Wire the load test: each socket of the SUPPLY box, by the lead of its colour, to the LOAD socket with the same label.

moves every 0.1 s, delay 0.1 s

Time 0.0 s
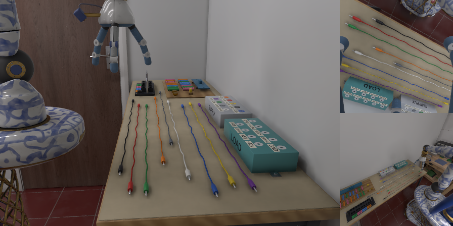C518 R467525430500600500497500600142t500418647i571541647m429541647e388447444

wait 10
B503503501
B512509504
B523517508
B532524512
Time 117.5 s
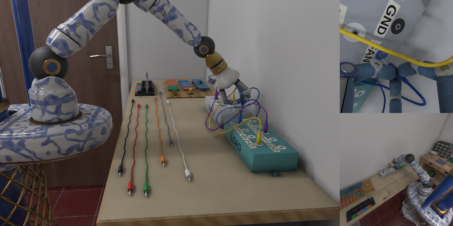C518 R568570496562578505578438507007t500490629i511505632m488505632e463474490

hold
R500501500
R500503500
R500504500
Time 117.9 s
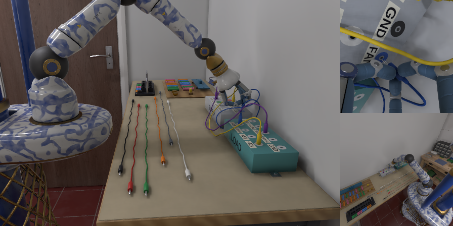C518 R569571497562578505578438507007t500490629i511505632m488505632e464475490

R499503500
hold
hold
R500500500
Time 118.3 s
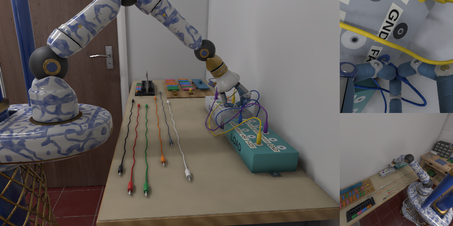C518 R568573497562578505578438507007t500490629i511505632m488505632e464476490

hold
R500500500500500501500
R499499500500500506500
R498499500499500512500
R497499499499500514500
R497499499499500514500
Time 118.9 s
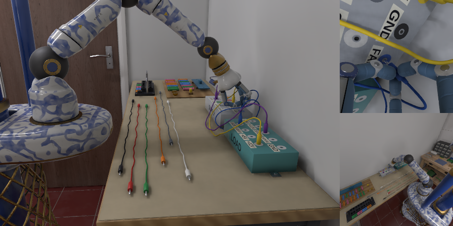C518 R568572496555584504583445507007t500490629i511504632m488505632e465477492

R497499498499501514500t500501500
R497499499499501513500
R498500499499500509500i491497495m509497495
R499500500
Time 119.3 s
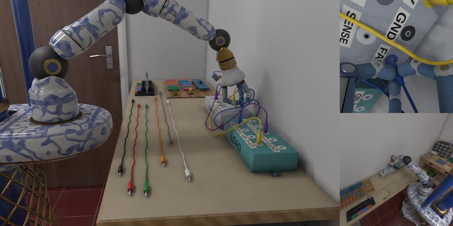C518 R566572496537593502593463507007t500491629i511504632m488505632e468482493

hold
Rt500501500
Rt500502500i490497494m510497495
R501500500t500506497i485494489m515494490
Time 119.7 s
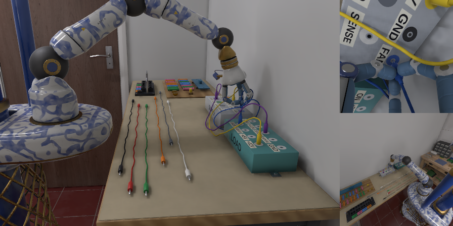C518 R566572496534594502594466508007t500491630i512504633m488504632e469483493

Rt500508495i481492486m518492487
R501502499t500509494i481492485m518492486
R501503499
R501505500m519491485
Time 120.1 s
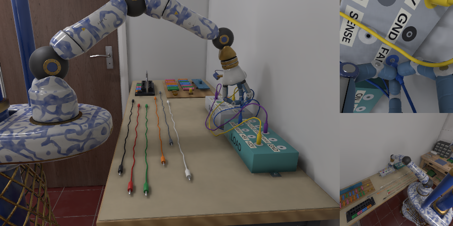C518 R566573496534594502594466508006t500492630i511504633m488505633e470484493

R500506500
R500507500
R500506500
hold
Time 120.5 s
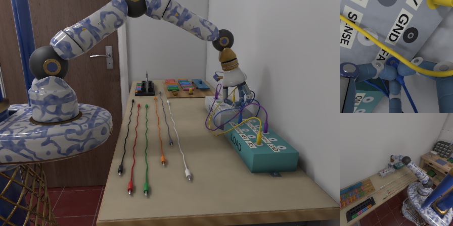C518 R566574496534594502594466508006t500492629i511504633m488505633e470484493

R500504499
hold
hold
hold
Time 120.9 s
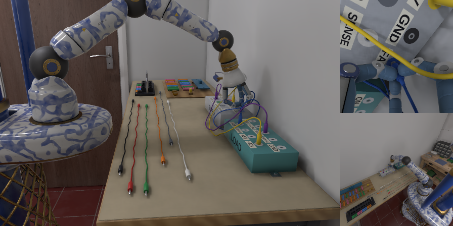C518 R566574496534594502594466508006t500493629i511505633m488505633e470485493

R500502500t500505498i485492489m515493489
R500501500t500502499i494497497m506497497
R501498499t500499500i500501500m499500500
R501494499t500498500i501501500m499501500
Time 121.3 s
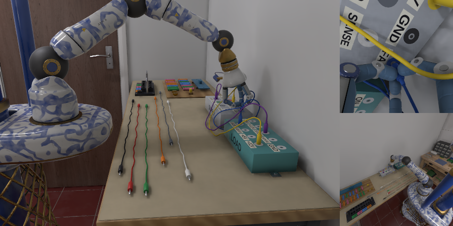C518 R566574496534594502594466508006t500492629i511505634m488505634e470484493

R501490499t500498500i502502500m498502500
R501487500t500499504i497500499m503501499
R501490500t500501504i497500499m502501499
R501495500t500502503i498500499
